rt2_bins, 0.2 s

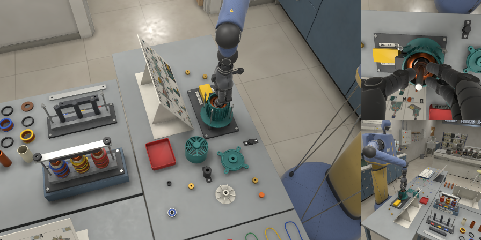R 628 -344 192, 0 -6 -100, 1 100 -6, 19, tips 0 -22 177, 15 20 178, -15 20 178. Base. Camera 1033 484 1357, -15 -54 -83, -96 27 0

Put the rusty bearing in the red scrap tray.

0 129 128 125 128 128 128 223 128 128 128 128 128 128 128 128 128 128 128 128
